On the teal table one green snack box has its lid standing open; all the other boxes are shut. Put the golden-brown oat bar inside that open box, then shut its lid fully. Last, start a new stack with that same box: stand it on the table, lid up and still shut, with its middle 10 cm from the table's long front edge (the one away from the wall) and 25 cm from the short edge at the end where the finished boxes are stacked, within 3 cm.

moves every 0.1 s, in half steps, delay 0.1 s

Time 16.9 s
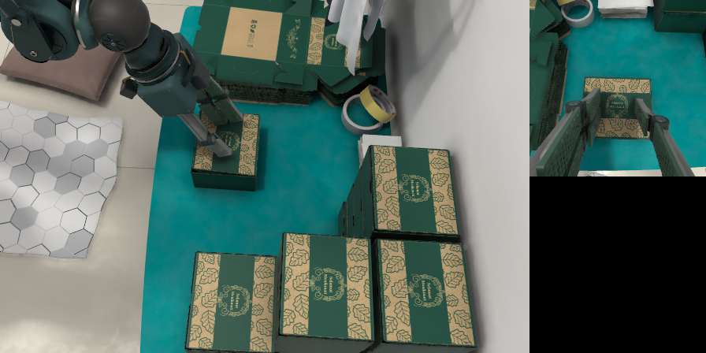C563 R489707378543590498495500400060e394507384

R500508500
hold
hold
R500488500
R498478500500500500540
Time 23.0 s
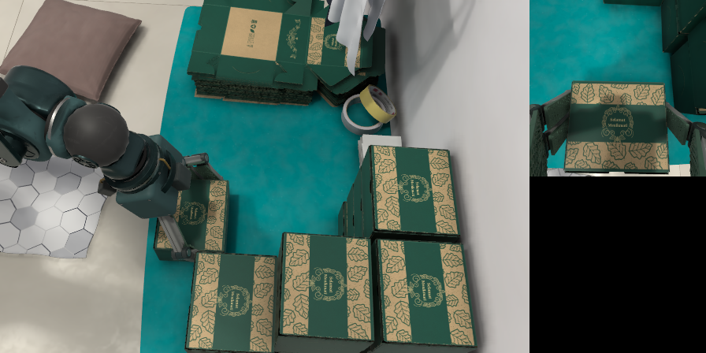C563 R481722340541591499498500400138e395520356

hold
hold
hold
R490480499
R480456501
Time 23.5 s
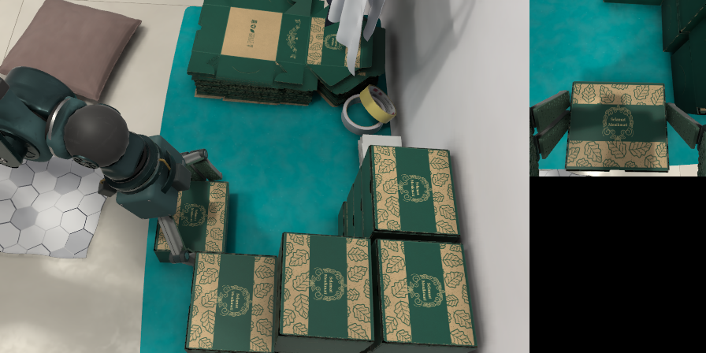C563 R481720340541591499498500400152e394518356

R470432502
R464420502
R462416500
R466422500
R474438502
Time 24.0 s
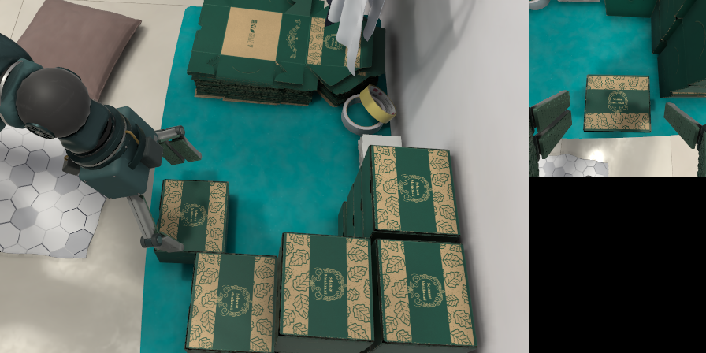C563 R472701340541591499498500400152e386501357

R482460503
R492482500
hold
hold
hold
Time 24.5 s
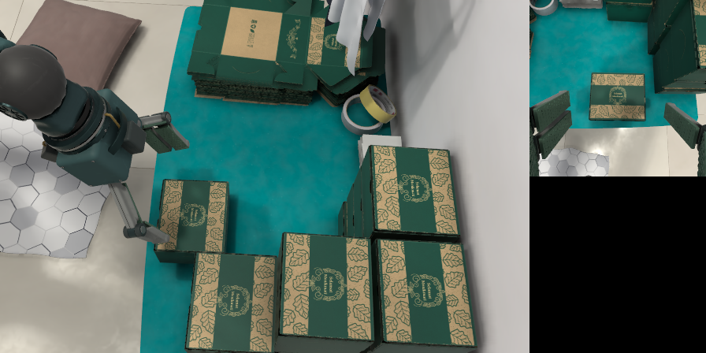C563 R469693340541591499498500400152e381491358

hold
hold
hold
hold
hold
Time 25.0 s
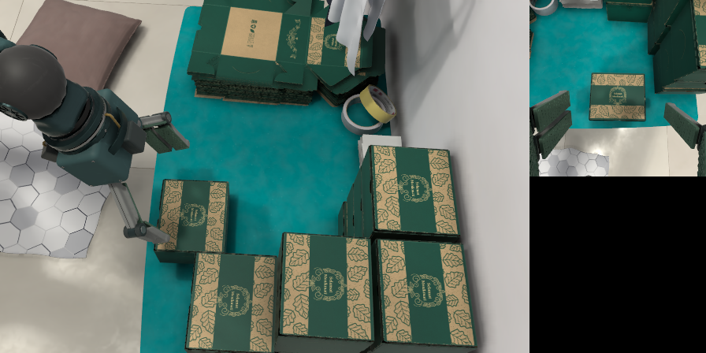C563 R469693340541591499498500400152e381491358

done
